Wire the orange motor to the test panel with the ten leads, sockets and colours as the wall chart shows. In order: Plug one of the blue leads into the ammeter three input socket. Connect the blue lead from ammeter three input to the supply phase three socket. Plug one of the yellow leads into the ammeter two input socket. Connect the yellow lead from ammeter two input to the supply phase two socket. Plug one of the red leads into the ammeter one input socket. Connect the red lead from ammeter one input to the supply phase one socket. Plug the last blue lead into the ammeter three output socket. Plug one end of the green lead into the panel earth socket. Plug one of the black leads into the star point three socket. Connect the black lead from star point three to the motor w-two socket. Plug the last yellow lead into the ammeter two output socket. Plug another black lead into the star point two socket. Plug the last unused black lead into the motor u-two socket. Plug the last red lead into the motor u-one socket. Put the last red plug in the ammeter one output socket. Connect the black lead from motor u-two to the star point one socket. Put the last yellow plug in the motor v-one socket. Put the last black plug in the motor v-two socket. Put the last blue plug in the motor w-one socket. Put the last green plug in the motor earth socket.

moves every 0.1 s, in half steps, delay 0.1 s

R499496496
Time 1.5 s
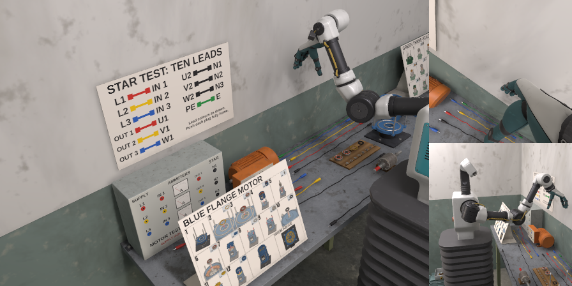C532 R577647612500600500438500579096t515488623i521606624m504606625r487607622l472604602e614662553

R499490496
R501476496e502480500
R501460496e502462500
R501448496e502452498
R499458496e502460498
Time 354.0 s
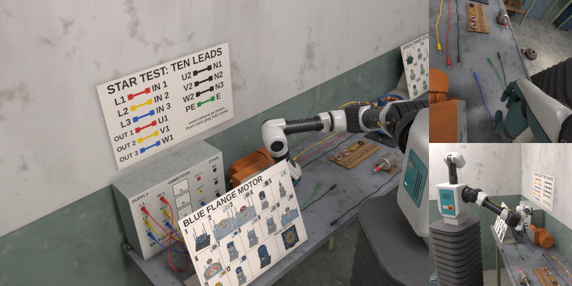C532 R542728541466593516594535498010t517529606i518566608m506543574r490540566l479539560e608668544

R522504504499510494500
R539508510498520489500
R550512514497526483500
R558514516498530481500
R560514516500532480500
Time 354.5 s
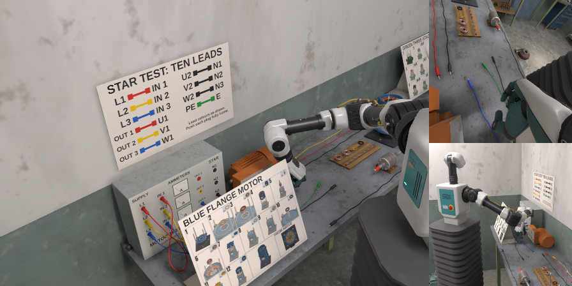C532 R549731543475595518595528486010t517529606i518566608m506543574r490540566l479539560e610666545

R560514516500532480500
R560514514500532480500
R560514514500532482500
R560516514500534482500
R560516516500534482500
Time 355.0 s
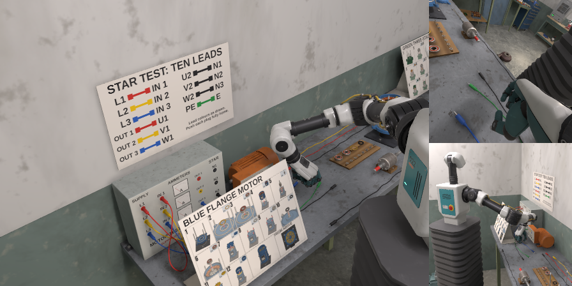C532 R566735548498598522591511459010t517529606i518566608m506543574r490540566l479539560e614661547

R562518515501534484500
R566518516503534486500
R566520516502534488500
R554526513502528492500
R541530510503520496500
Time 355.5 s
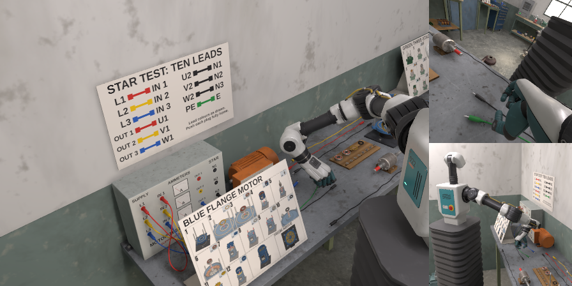C532 R583741552518596521574501433010t517529606i518566608m506543574r490540566l479539560e618656549

R524528505502512498500
R508520500
hold
hold
hold
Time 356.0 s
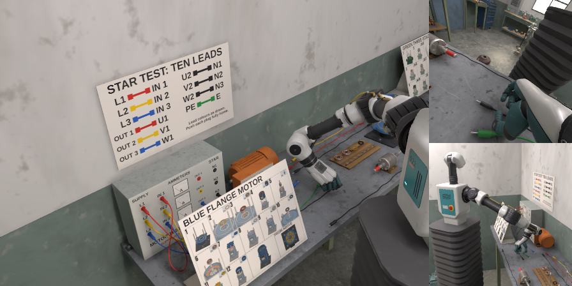C532 R589747554521596520567500426010t517529606i518566608m506543574r490540566l479539560e621659547

R498498498
hold
hold
hold
R511498508500502500500
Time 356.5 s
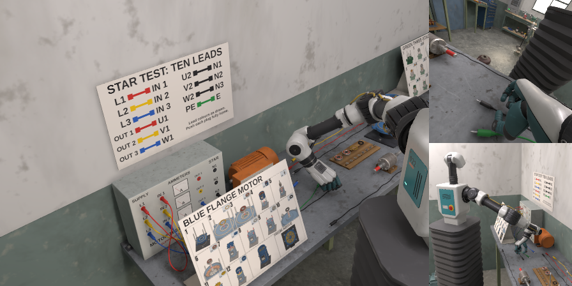C532 R589747554521596520568500426010t517529606i518566608m506543574r490540566l479539560e621660547

R523504519500504498500
R530514524
R530524523500504500500
R518526514500502500500
R505524505
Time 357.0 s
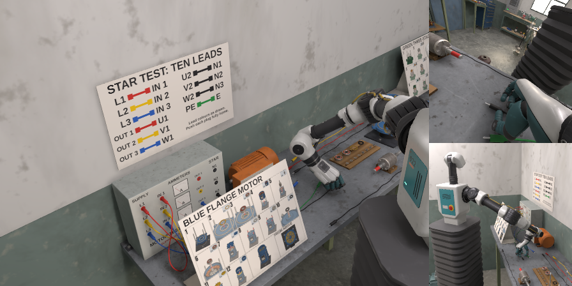C532 R594751559522596519566500425010t517529606i518566608m506543574r490540566l479539560e622660547

R498516498
R499508496
hold
hold
Rt499504500i500495500
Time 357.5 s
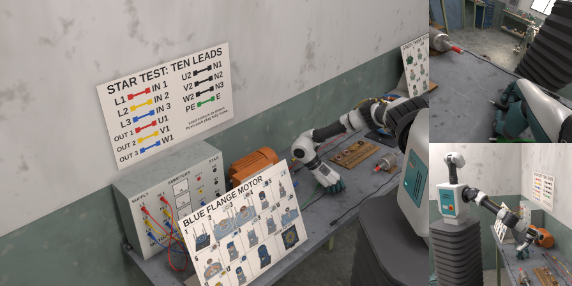C532 R595755559522596519565500424010t518529606i518565607m506543574r490540566l479539560e622665545

hold
hold
Rt500503501i501496501
Ri501496501
Ri501495500
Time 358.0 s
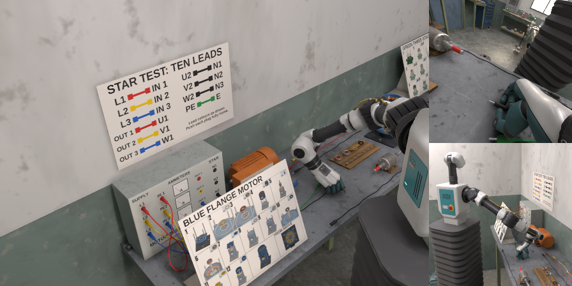C532 R595755559522596519565500424003t518533606i518560608m506543574r490540566l479539560e622665545

Rt499502500i500495500
Rt500503500i500497500
Rt500506497i501494496m500500499r500500499l500500499
Rt501513492i502488491m500500497r500500497l500500497
Rt502518488i504482487l501500497
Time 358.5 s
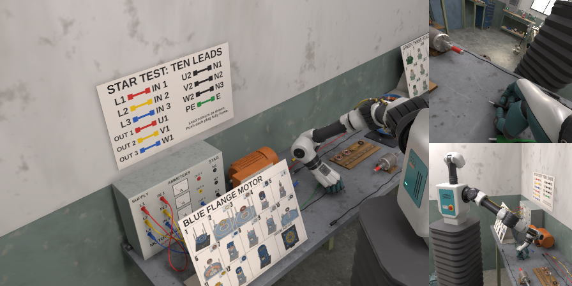C532 R595755559522596519566500424000t518535606i519556607m507543574r490540566l479539559e622665545

Ri503483489m500500497r500500497
Rt503518489i502482488m500500497r500500497l501501498
Ri503482489m500500497l500500498
R498498498m500500497r500500497l500500498
Rt502518489m500500497r500500497l500500498
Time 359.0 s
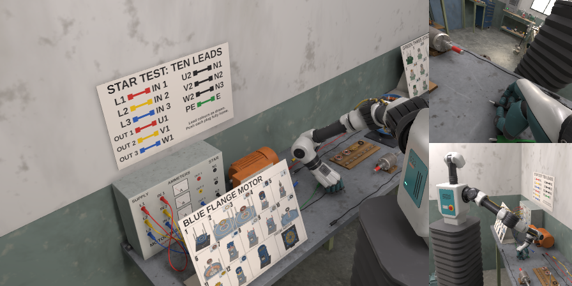C532 R595755559523596519566500424000t518536605i519555607m507543569r490540561l479539555e622665545

R500496500
R500490500m500500497r500501497l500501498
R500478500
R500466500t502514491i503486490m500500497l500501498
R493460493502492498500t501510494i502489493m500501498r499501498
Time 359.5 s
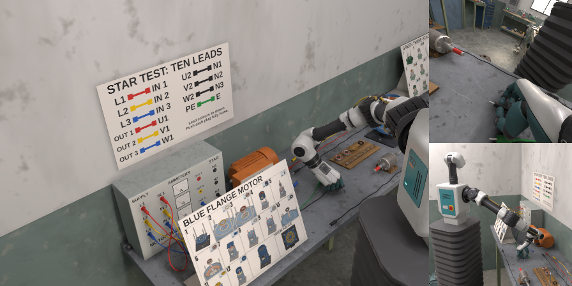C532 R595753560522596519566500424000t518536606i519555608m507543564r491541557l479540552e622663546

R483462484504482499500t501507496i502492495m500501498l500501499
R473466480506472501500i502492495m500501499r499501499
R469472483508468502500t501508496r500502499
R467478483508466502500
R467482483509464504500
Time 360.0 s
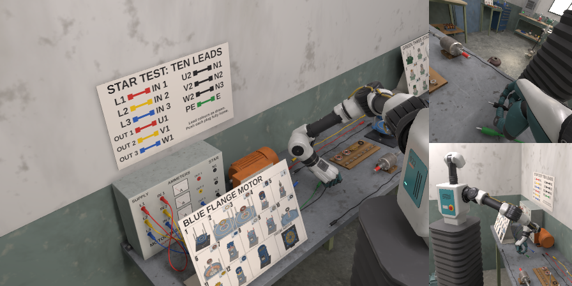C532 R589745557517594528580504440000t518536606i520555608m507545562r490543556l478541551e620654549

R467482483511464506500
R469482483511464506500t501509495i500491494
R469484483511464508500t501508496i500492495
R469486483511466508500
R469488483510466510500
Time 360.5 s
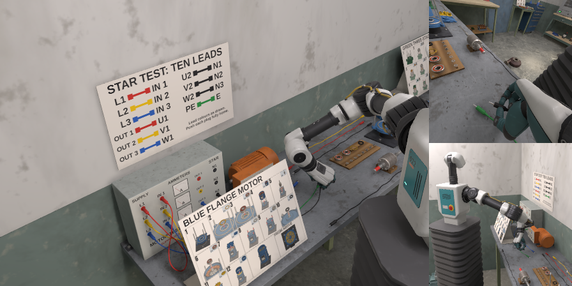C532 R580741554500592540594513470000t518536606i519555608m507545562r490543555l478541551e618654549

R469490481508466512500
R471490484507466514500
R469492483507466514500
R467492481507466514500t502509495
R465492481507466516500t502508496
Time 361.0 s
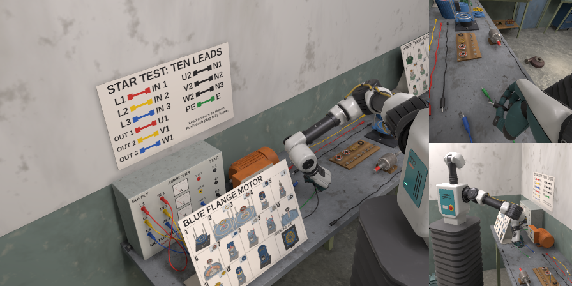C532 R571739550477587543597525501000t518536606i519555608m507545562r490543555l478541551e617652550

R463492480505468517500t501508496
R459492479503468517500
R453492478501466516500
R450494477498466518500
R446494477496468520500
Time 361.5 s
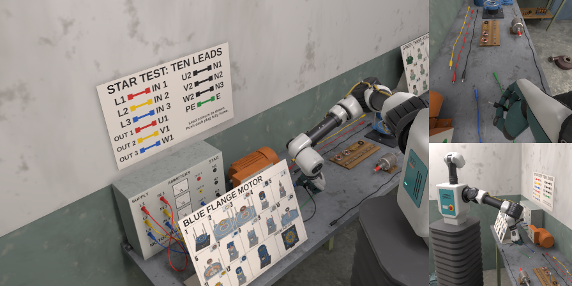C532 R560738545452581535587539530000t518536606i519555608m507545562r490543555l478541551e617650550

R442496476494470521500
R442498476490472520500
R440502473485472521500t501509496i502491495
R440502475481474521500t501511494i502489493
R440504475478476520500t502513493i503487492
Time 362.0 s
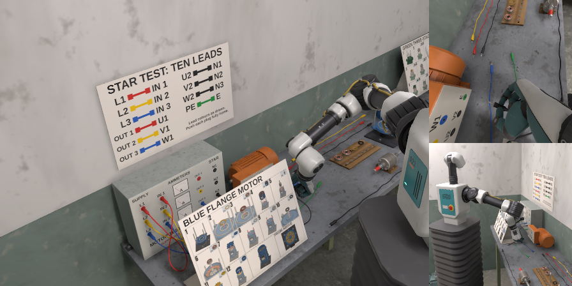C532 R544738538431572513568557546000t518536606i519555608m507545562r490543555l478541551e615648551

R440506475476478519500t502515491i502486490
R438508475473482521500t502517490i502484488
R440510475472484519500t503519489i504483487
R444510474472486517500
R450510475474490515500
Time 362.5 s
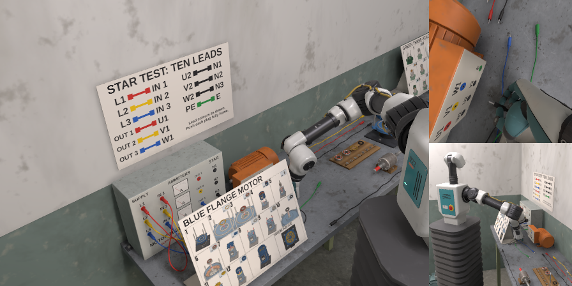C532 R528740531420559485549577541000t518536606i519555608m507545562r490543555l478541551e617653550

R459508479479494512500
R471506484486496509500
R480504488491496506500t502515492i503486490m500501500l500501500
R489500492t501512494i503488493m500501499l500501499
R495498495t500509496i502490495
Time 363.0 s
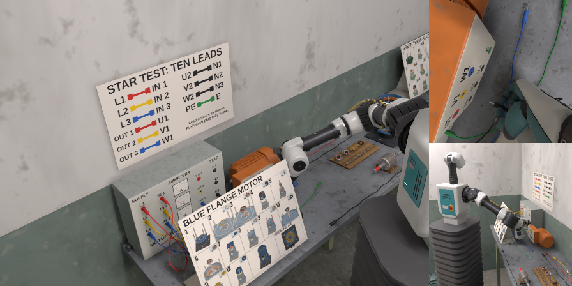C532 R520741527417549473540586531000t518536606i519555608m507545562r490543555l478542551e620666545

hold
Rt501510495m500500501
hold
hold
hold
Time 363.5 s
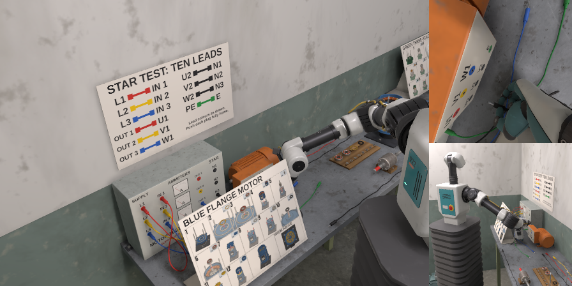C532 R520741527417548473540586531000t518536606i520555609m507546562r490543555l478542550e620667544

hold
hold
hold
R484498509496502497500
R470496518495504493500
R467496520496504491500
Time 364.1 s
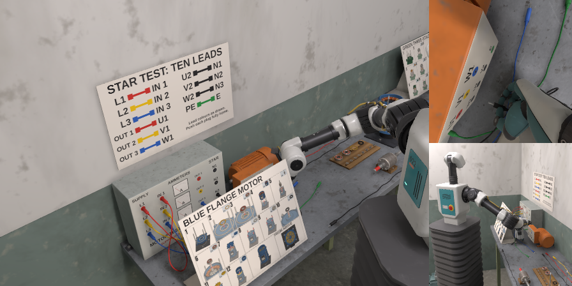C532 R518741528417549473541586529000t518536606i520555609m507546562r490543555l478542550e619668544

R472496515497504493500
R482498509
R489498504500502498500
hold
hold
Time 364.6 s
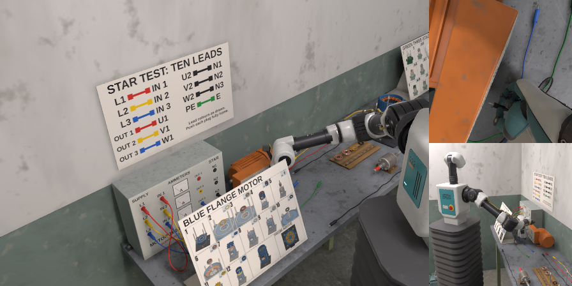C532 R512741532419552474546585527000t518536606i520555609m507546562r490543555l478542550e615674540

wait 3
R498496500
R495496503
R495496505
R495498505
R493496505
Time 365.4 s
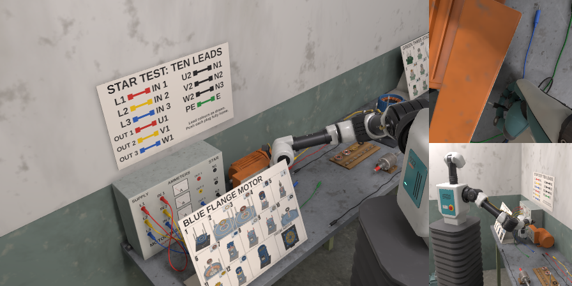C532 R512741533419552474546585527000t518536606i520555609m507546562r490543555l478542550e614675540

R493496505
R495498505
R495498503
R495496503t501511494i501489493l500500501
R495496503500500498500t502513493i502487491
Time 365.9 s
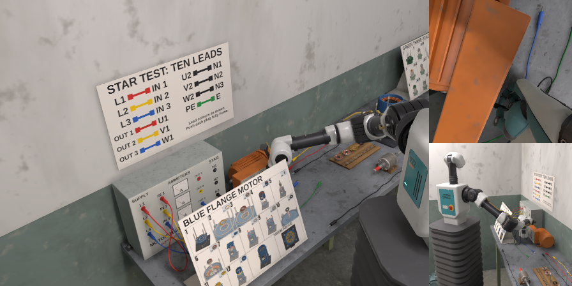C532 R511741534419552474546585527000t517536606i520555609m507546562r490543555l478542550e614676540

Rt502515492i502485490
Rt503517490i503484488
Rt503519489i504482487
Rt504521487i505480485
hold
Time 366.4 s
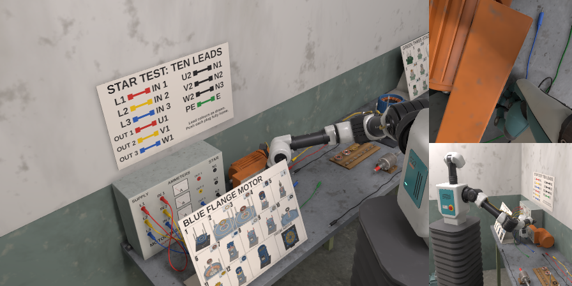C532 R510741534419553474546584527000t517536606i519555609m507546562r490543555l478542551e613676539

hold
R495498505
R492498509
R489496512
R487496514502498502500
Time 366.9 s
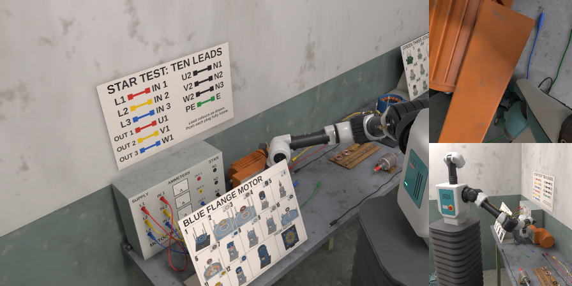C532 R510741535419553474546584527000t517536606i519555609m507546562r490543555l478542551e612676539

R485496515505498505500
R484496517507496506500
R485496515505496503500
R487494512505496503500
R487494512
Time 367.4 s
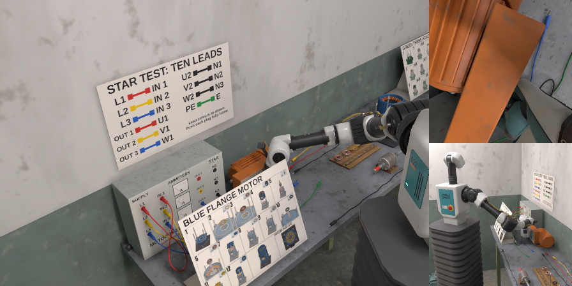C532 R509741537419552473544585530000t515537606i518555609m507546562r490543555l478542551e612677539

hold
R487494512502500502500
hold
hold
R496496501
R504496493
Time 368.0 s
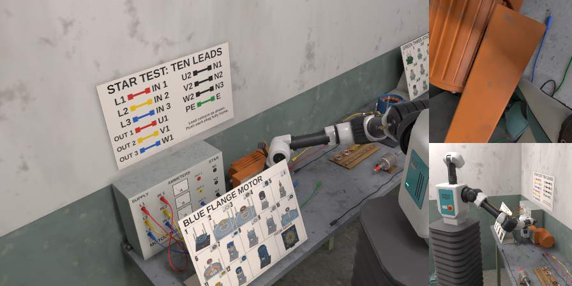C532 R508741537418551473543585531000t514537606i518555609m507546562r490543555l478542551e612677539

R504496491
hold
Rt504516490i504483488
Rt503512493i503487491m500500499l501500499
Rt502509495i502490493
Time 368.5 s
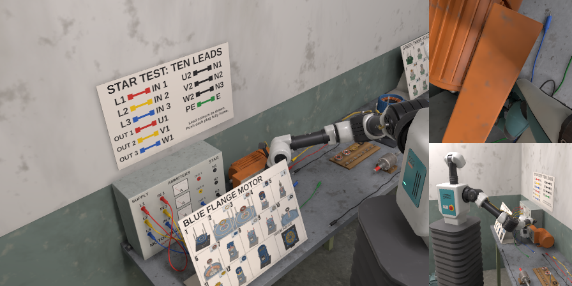C532 R509741536418551473542585532000t516536606i519555609m507546562r490543555l478542551e613675540

Rt502512494i503488492l501500500
Rt501514492i503486490m500500501
R500496498t501507497i502492496m500500501
R500496500t500500499i500499500m500500501
R502496498t500498500i499502500m500500499
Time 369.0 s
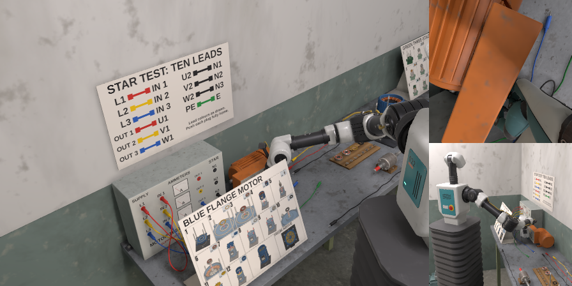C532 R509741536418551473542585532000t517536606i519555609m507546562r490543555l478542550e613675540

R511494494t500495501i499504499m500500499
R523492488t500491501i498511498m500499502r500499502l500499501
R534490483t500493501i499510499m500498507r500498506l501498504
R539490479t500497499i499506499m500498508r500498504l501497504
R539492477t501501499i500501500m500499507r500498506l501498505
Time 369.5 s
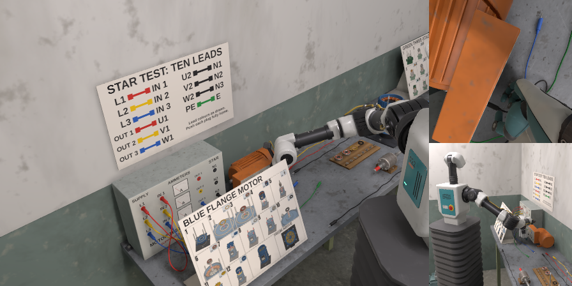C532 R514740534418551473542585532012t517528607i517566608m507544566r490542559l479541553e616671543

R533492478i500499500m500500506r500499505l500499503
R526494481
R519494486l500500502
R512496490r500500502
R506496493l500500502
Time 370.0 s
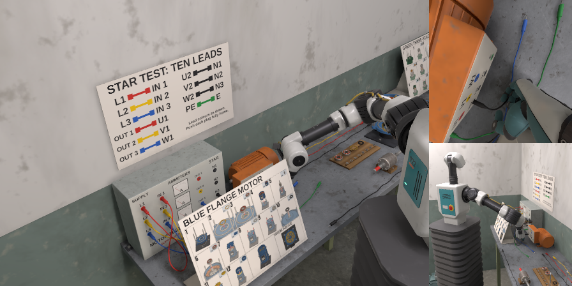C532 R522739530418551473542585532010t518529606i517565608m507543574r490540565l479539557e619660547

Rl500500502
R501498496
hold
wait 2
R500484500
R499472504502498498500
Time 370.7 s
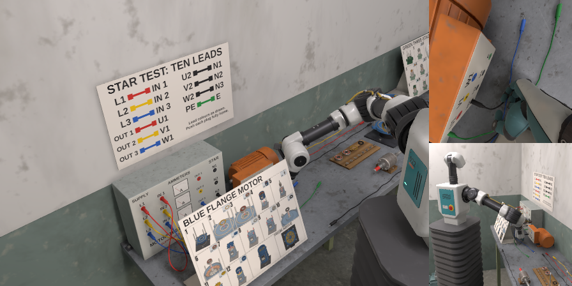C532 R522739529418551473542585532010t518529606i517565608m507543574r490540566l478539560e619658548

R495464505507490493500
R489462504511482488500
R491470504513474486500
R495480503513470486500
R497482504513468484500
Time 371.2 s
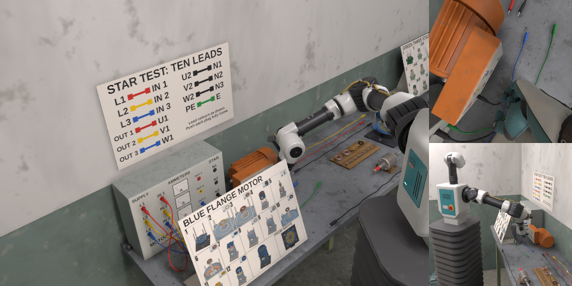C532 R521731531425558468544579542010t518529606i517565608m507543574r490540566l478539560e614649551

R498480502515468485500
R498478502519468488500
R496474501520470490500
R494476501518476491500
R494480501515482495500
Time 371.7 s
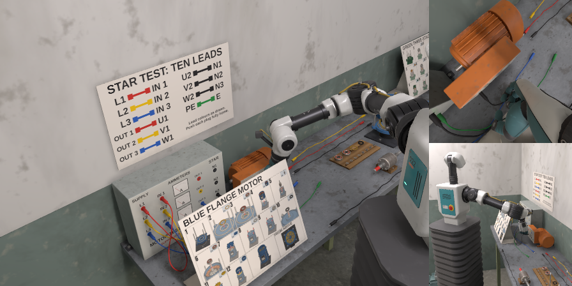C532 R521727532444572459537566565010t518529606i517565608m507543574r490540566l478539560e612652550

R496488499509490498500
R498494500504496499500
hold
hold
hold
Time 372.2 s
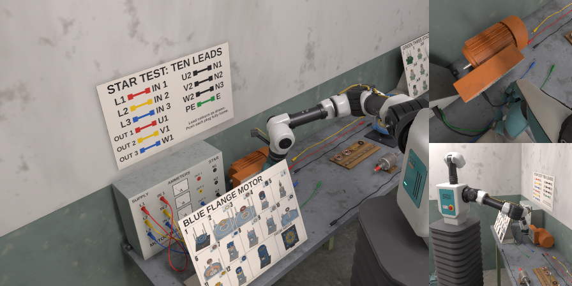C532 R521725532450576459533561572010t518529606i517565608m507543574r490540566l478539560e611654549

B499499499
B496497498
B493494496
B489490493
R504496499 B484486490
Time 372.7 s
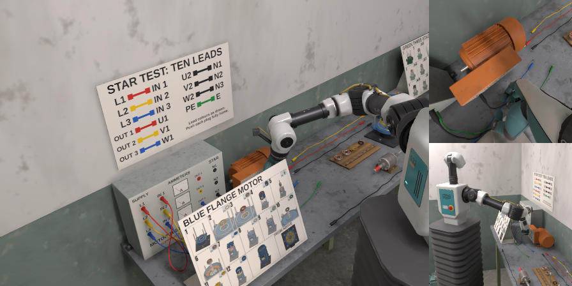C532 R523725535449576460534560572010t518529606i517565608m507543574r490540566l478539560e613654551

B481483488
B478481486
B475479484
B472476483
B470474481
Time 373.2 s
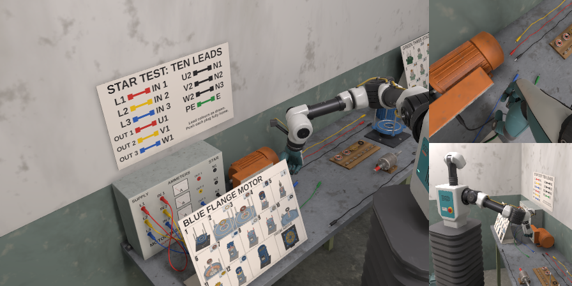C532 R541725549447576462538561570010t518529606i517565608m507543574r490540566l478539560e630654560

B469473480
B468473480
B467472480
B467472479
B467472479
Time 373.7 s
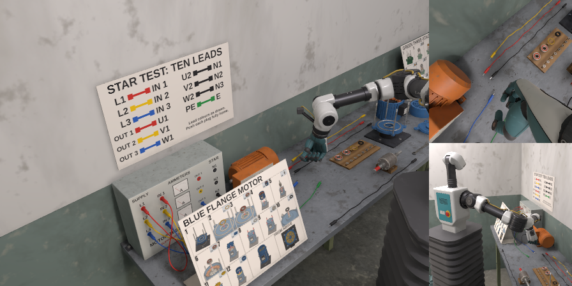C532 R568725569445576466543561567010t518529606i517565608m507543574r490540566l478539560e657654572

B468473480
B470474481
B471475482
B474478484
B477480485
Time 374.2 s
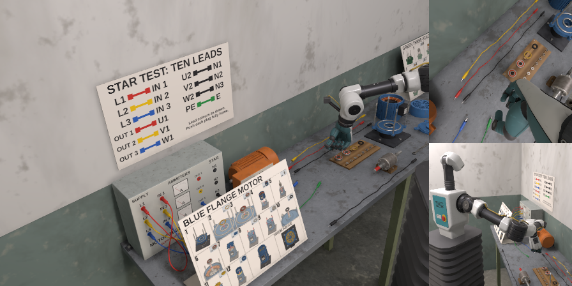C532 R596725585442576471547561564010t518529606i517565608m507543574r490540566l478539560e685654583

B480482487
B483485489
B487489492
B491492494
B495495497
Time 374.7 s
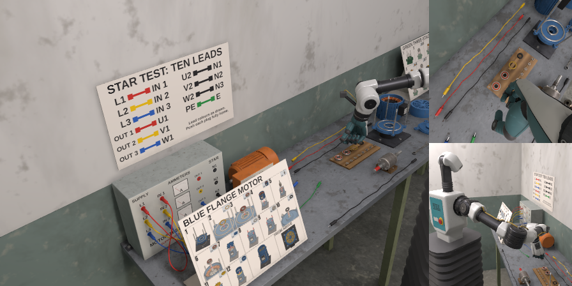C532 R612725594441576473550561562010t518529606i517565608m507543574r490540566l478539560e703654588

hold
hold
hold
hold
hold
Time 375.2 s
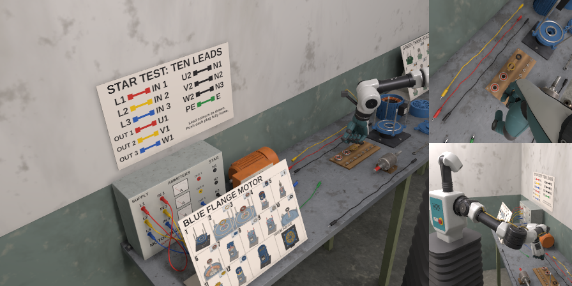C532 R613725594441576473550560562010t518529606i517565608m507543574r490540566l478539560e705654589

R493500503504494501500
R484502507508486502500
R475508513514476503500
R467510520518470504500
R463512521518468502500
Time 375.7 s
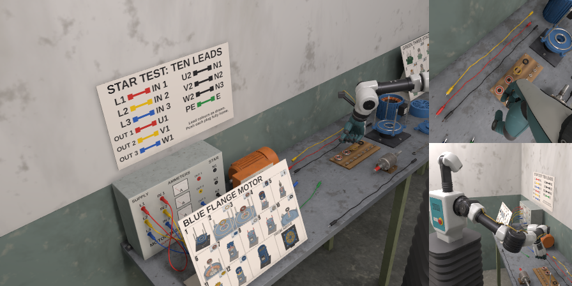C532 R610726597443577471541557572010t518529606i517565608m507543574r490540566l478539560e704659587

R461512521520466502500
R461514521520466502500
R461512521520468502500
R461512521520468502500
R459512520520466502500
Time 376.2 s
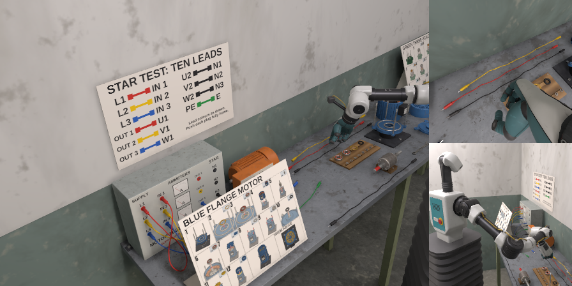C532 R600730603452582468516544589010t518529606i517565608m507543574r490540566l478539560e699672582

R460514518520466500500
R460512518520468500500
R457512520522468501500
R457512520522468501500
R458514518520466500500
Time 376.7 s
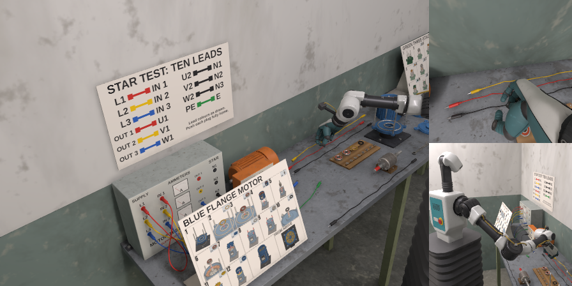C532 R590735609461587470487527595010t518529606i517565608m507543574r490540566l478539560e690681577

R458512518520466500500
R458512518520468500500
R458512518521468498500
R458512516521468498500
R460514516521468498500
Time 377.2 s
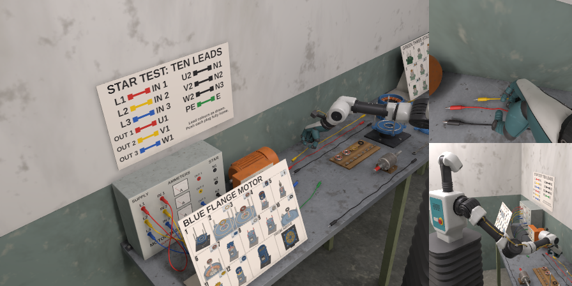C532 R579739614471592475459511590010t518529606i517565608m507543574r490540566l478539560e679685573

R465520513518472500500
R469526510516476499500
R483528505512486500500
R494520499506494499500
R500510498
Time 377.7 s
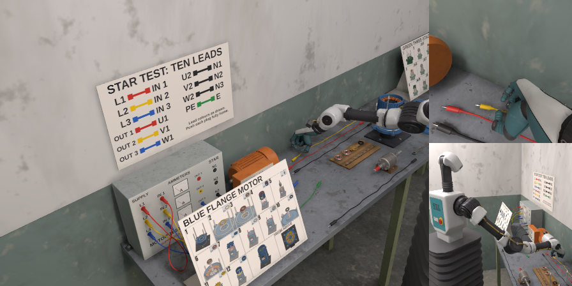C532 R572747618476596482441500581010t518529606i517565608m507543574r490540566l478539560e667687569

hold
R503496496
hold
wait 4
R502494498
hold
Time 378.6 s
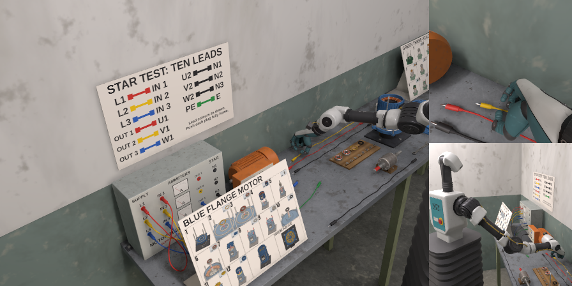C532 R572747618477596483441500581010t518529606i517565608m507543574r490540566l478539560e667687569

hold
R503496496
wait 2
R488500489
R476504479
R469514473500498502500
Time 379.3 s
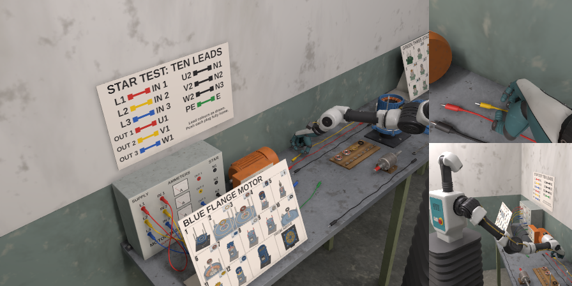C532 R571748617477596483441500581010t518529606i517565608m507543574r490540566l478539560e666687569

R472524476
R483526484
R495524493
R502514498
R504508499
